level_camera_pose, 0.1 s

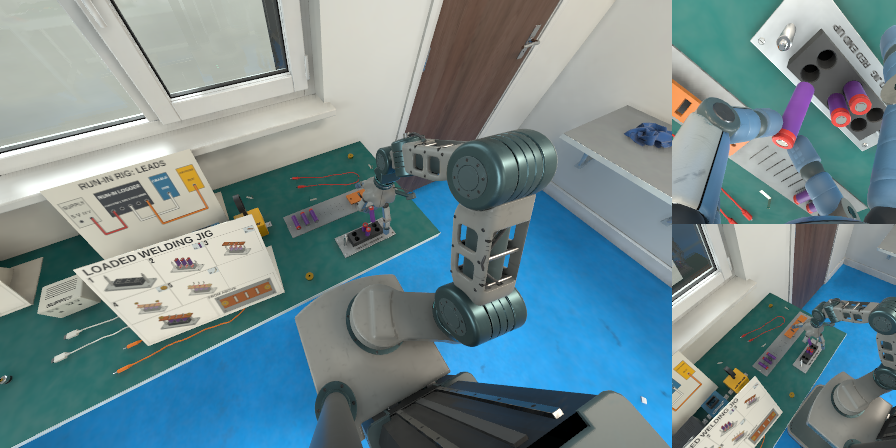R 130 653 489, -7 99 14, -89 0 -45, 13, tips 0 -15 157, 101 0 154, 0 17 157, -104 0 153. Base. Head -23 57. Camera 767, 0 84 54, 100 0 0
R532663372493599514411500455013t500500500i500500500m500500500r500500500 B500500500 E500500

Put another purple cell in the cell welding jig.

R537664365490598519411500455000t500507497i496500502m500489495r502500501
